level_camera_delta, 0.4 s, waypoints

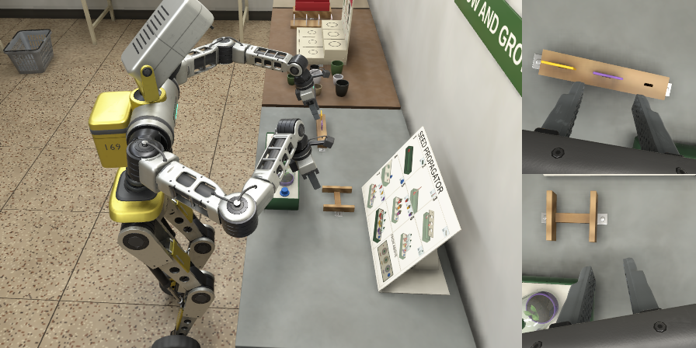R 144 892 990, 37 93 7, 19 0 -98, 32. L 197 961 1459, 37 93 -3, -7 -1 -100, 53. Base. Camera 1065, -1 66 75, 100 2 0

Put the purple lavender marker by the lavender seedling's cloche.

R500500500 L526556500501500501500 B500500500
